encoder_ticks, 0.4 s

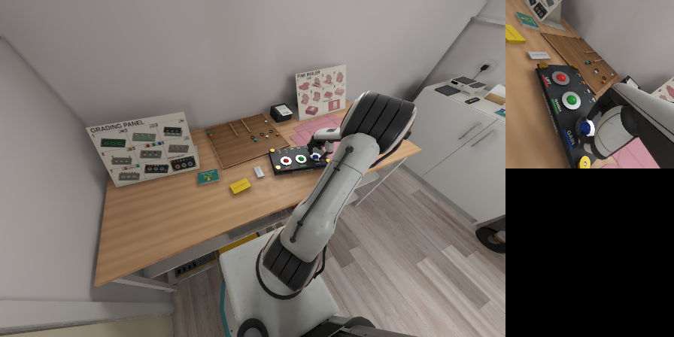R joints 61 34 92 26 68 -127, 454 -444 64, 0 0 -100, 93 36 0, 22, tips 22 37 176, 22 97 177, 9 62 97, -14 58 87, -30 57 79. Torso joints 471. Base. Camera 9 126 732, 58 -25 -78, -40 -92 0
2747,2431,3097,2341,2824,602,22,22,37,176,22,97,177,9,62,97,-14,58,87,-30,57,79,471,0,0,2048

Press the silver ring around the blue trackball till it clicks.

2716,2407,3078,2330,2832,661,11,22,46,175,22,88,176,9,62,101,-14,58,89,-30,56,81,470,0,0,2048
